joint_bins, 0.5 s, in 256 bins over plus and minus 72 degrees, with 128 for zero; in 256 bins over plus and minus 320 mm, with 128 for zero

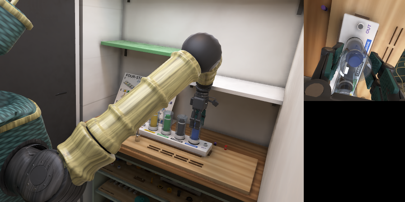R joints 139 29 16 82 -36 -65 106, 841 -404 981, 0 1 -100, -99 10 0, 54. Torso joints 521. Base. Camera -315 -625 1479, 87 36 -33, 41 -91 9

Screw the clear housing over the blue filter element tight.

131 112 106 128 156 137 222 105 128 128 128 128
